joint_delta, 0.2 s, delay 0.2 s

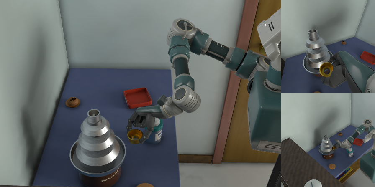R joints 107 14 -98 119 -126 90 -24, 490 128 210, 34 49 -80, 82 -57 -1, 29, tips 15 17 124, 15 77 125, 7 45 63, -10 43 56, -22 42 51. Torso joints 623. Base. Camera 322 929 1051, 14 -77 -63, -98 -19 0

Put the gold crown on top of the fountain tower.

R569508576401600491376485t501512498i501488498m500500500r500499500l501500500 B500500500
